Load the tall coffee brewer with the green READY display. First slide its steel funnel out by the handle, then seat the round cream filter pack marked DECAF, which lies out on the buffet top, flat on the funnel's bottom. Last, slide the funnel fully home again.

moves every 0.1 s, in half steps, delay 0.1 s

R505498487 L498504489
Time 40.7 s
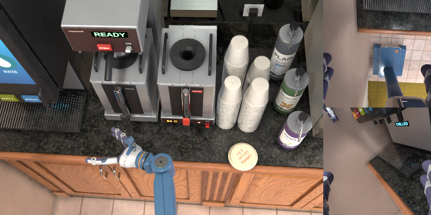C565 R425811357411521541545538581126t500425646i512574647m488574647e477780249 L306778369500600500600500492126t500575645i512426647m488426647e299753291

R511492486 L498496489e506534558
R507480487e474454548 L500484490e504522558
R504466489e472438549 L500470490e505506556
R504454489e472430547 L498458489e506502560
R503444486e470424547 L498448489e506506569
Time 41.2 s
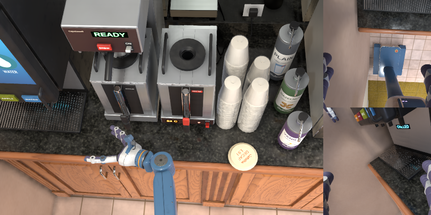C565 R425805357411521540545539580126t500425646i512574647m488574647e476776249 L306773369500600500600500492126t500575645i512426647m488426647e299750291

R503444486e470424547 L500450490e506504569
R505452487e472428547 L500460488e506500560
R505458487e474430550 L498464487e505500556
R505462487e474432550 L498468487e504496552
R505472487e475436552 L498478487e503490544
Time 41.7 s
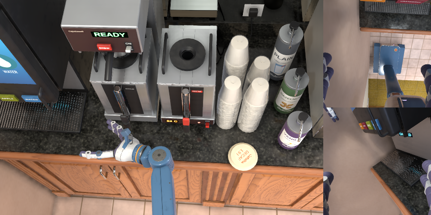C565 R425792357411521540545539580126t500425646i512574647m488574647e476763249 L306759369500600500600500492126t500575645i512426647m488426647e300738292

R505486487 Le505512548
hold
R505500487 L500506490500500500500
hold
hold
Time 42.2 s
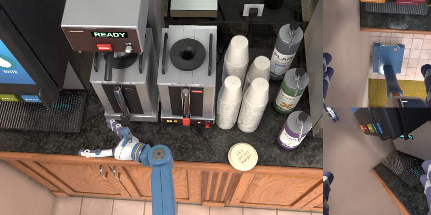C565 R425790357411521540545539580126t500425646i512574647m488574647e477759249 L306757369500600500600500492126t500575645i512426647m488426647e299732290

R514486491493502507500t500506500i500493500m500493500
R523472497487504514500t500512500i500488500m500488500
R532458502484506519500t500511500i500489500m500489500
R539448508479508522500t500509499i500490499m500490499
R543444509478510526500t500507500i500489500m500489500
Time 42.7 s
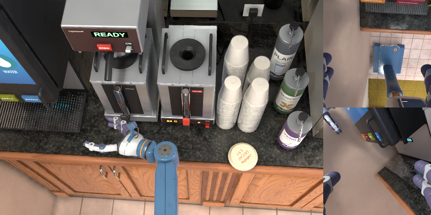C565 R430783360410515541543551575108t500437646i512562647m488562647e476758250 L306757369500600500600500492126t500575645i512426647m488426647e299732290

R541442508478512528500t500506500i500489500m500489500
R539440508478512526500t500506500i500488500m500488500
R539440508478510526500t500507500i500489500m500489500
R537444510478510528500t500507500i500489500m500489500
R536446513478512528500t500508500i500488500m500488500
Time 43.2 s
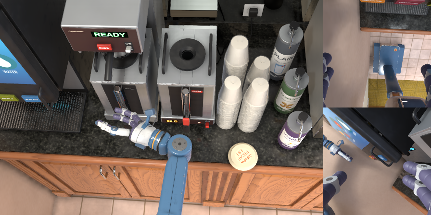C565 R441767365412502547533575558081t500447646i512545647m488545647e473755253 L306757369500600500600500492126t500575645i512426647m488426647e299732290

R533448519480512529500t500509500i500490500m500490500
R528452524480512529500t500509500i500495500m500495500
R523458529480512529500t500509500i500497500m500497500
R518466534480512529500t500510500
R512474541480510529500t500506499i500493499m500493499
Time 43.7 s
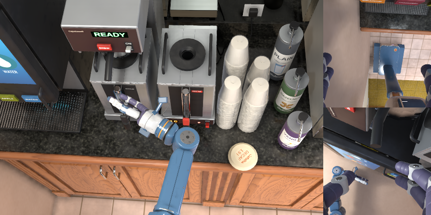C565 R448754374418490556516591539058t500460646i512534647m488534647e470752258 L306757369500600500600500492126t500575645i512426647m488426647e299732290

R506482542483510525500t500504500i500499500m500499500
R503490533488508520500t500509498i500493499m500493499
R502494519493506515500t500502500i500502500m500502500
R503496505496504507500
hold
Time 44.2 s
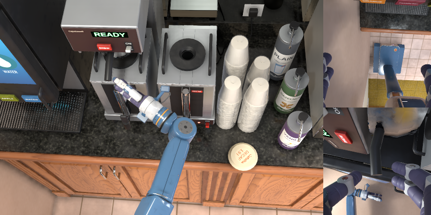C565 R449751385424483562501596527045t500468645i512530646m488530646e465750267 L306757369500600500600500492126t500575645i512426647m488426647e299732290

hold
Rt500499500
hold
hold
R502496490
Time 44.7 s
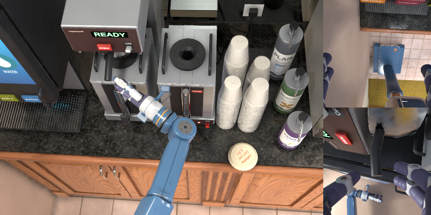C565 R449751385424483562500596527049t500466645i512533646m488533646e465750267 L306757369500600500600500492126t500575645i512426647m488426647e299732290

hold
hold
hold
hold
R493494505t500505500i500495500m500495500
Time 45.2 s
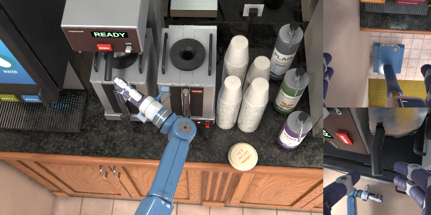C565 R449751385424483562500596527049t500466645i512533646m488533646e465750267 L306757369500600500600500492126t500575645i512426647m488426647e299732290

R480490518
R470490527t500505500
R468488526500502502500t500505500i500495500m500495500
R473488523t500505500i500495500m500495500
R480490516t500505500
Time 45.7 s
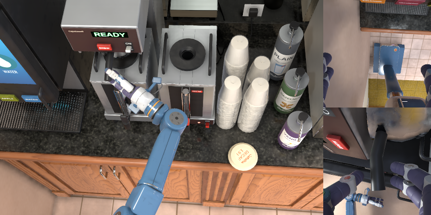C565 R442748392424483563500596527037t500473645i512526646m488526646e460748273 L306757369500600500600500492126t500575645i512426647m488426647e299732290

R493496505t500505500i500495500m500495500
Rt500505500i500496500m500496500
R504498493t500505500i500496500m500496500
Rt500505500i500496500m500496500
Rt500505500i500496500m500496500
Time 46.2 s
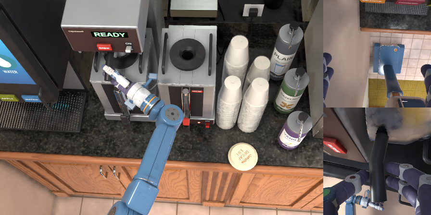C565 R441748394424482563500596527023t500480645i512520646m488520646e457748276 L306757369500600500600500492126t500575645i512426647m488426647e299732290

R502498492t500505500i500496500m500496500
Rt500499500i500499500m500496500
Rt500499500i500501500m500496500
Rm500496500
Rm500495500
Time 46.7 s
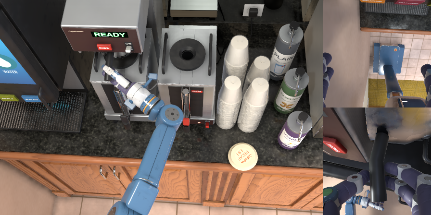C565 R441748394424482563500596527018t500482646i512519647m488515646e457748276 L306757369500600500600500492126t500575645i512426647m488426647e299732290

Rm500495500
Rm500495500
Rt500503499i500498499m500498499
Rt500509497i500493498m500495497
Rt500511496i500492498m500494497
R504498491t500510496i500492498m500493497
R503498476500496498500t500511495i500491497m500492496
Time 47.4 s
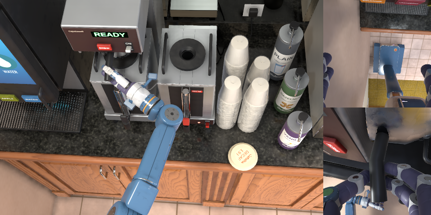C565 R440748394424482563500596527013t500484645i512518646m488510646e457747276 L306757369500600500600500492126t500575645i512426647m488426647e299732290

R503498458501490496500t500513494i500489496m500490495
R503496437501484496500t500514494i500487495m500490496
R507494418499478494500t500514494i500484494m500490496
R509492406499474494500t500512494i500481492m500490495
R512492402501474494500t500506497i500479491
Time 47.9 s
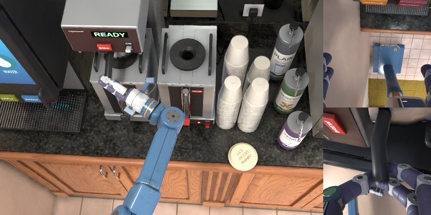C565 R438748385416486553501597526000t500494642i512519647m488503643e460747271 L305757370500600499600500492126t500575645i512426647m488426647e299732290

R511488398504474493500t500509496i500479492m500491497
R505494405500474492500t500509496i500492498m500491497
R496498428499476494500t500510495
R495500464t500495505i500504505m500502503
Rt500495505i500503504
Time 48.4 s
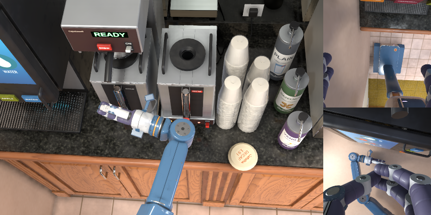C565 R438747362406491531500596527000t500497641i512504643m488502644e465748263 L306756368500600500600500492126t500575645i512426647m488426647e299732290

Rt500497504i500501503
R504498489t500499500i500501500
Rt500509496i500493497m500493497
Rt500516492i500487494m500487494
R499498494t500519490i500485493m500484492
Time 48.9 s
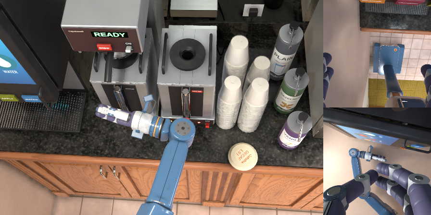C565 R438748362405491530500596527000t500494644i512506646m488503646e465748263 L306757369500600500600500492126t500575645i512426647m488426647e299732290

Rt500511494i500492496m500490495
R504500501500504502500t500506496i500496498m500494497
R509500508500510502500t500491500i500509501m500509500
R511500515499514504500t500478502i500519502m500521501
R511500517499516504500t500476502i500519502
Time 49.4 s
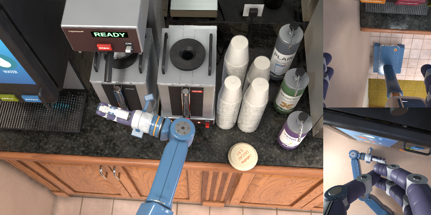C565 R439748364406491532500596527000t500495643i512504645m488503645e465748263 L306757369500600500600500492126t500575645i512426647m488426647e299732290

R511500518499516504500t500481501i500519501m500520501
R510500520499516504500t500491500
R510502520499516504500
R511500518499516504500i500502500m500502500
R511500518499516504500
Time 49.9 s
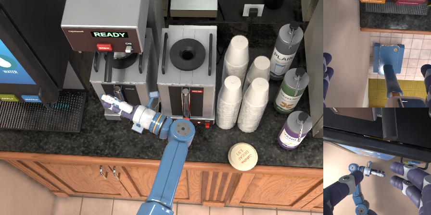C565 R441748371411488545500596527040t500471645i512528646m488528647e465749263 L306757369500600500600500492126t500575645i512426647m488426647e299732290

R512500519499516504500
R512500519499516504500
R511500518501516504500
R508500520501516504500
R506500522499514504500
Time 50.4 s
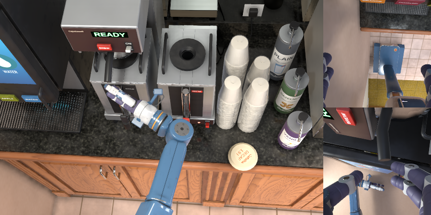C565 R444749379419484556500596527041t500471645i512528646m488528647e465749264 L306757369500600500600500492126t500575645i512426647m488426647e299732290

R501500523499510504500
R495498524500508502500
R491496525
R489494524
R485494523
